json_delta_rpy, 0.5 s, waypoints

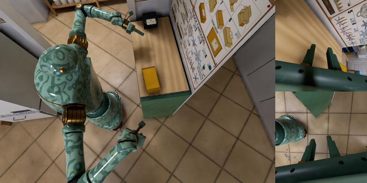R 417 -361 142, 16 21 -96, 85 -52 3, 30. L 538 346 136, 81 -35 -48, 7 -75 66, 31. Base. Camera 469 -402 911, -2 35 -93, 99 -12 -7

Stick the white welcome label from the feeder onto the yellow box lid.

{"right": {"position": {"x": -0.3, "y": -0.9, "z": -0.3}, "rotation": {"roll": -0.3, "pitch": 0.4, "yaw": 0.0}}, "left": {"position": {"x": 20.5, "y": 121.4, "z": 11.5}, "rotation": {"roll": -27.5, "pitch": 16.8, "yaw": 34.6}}}
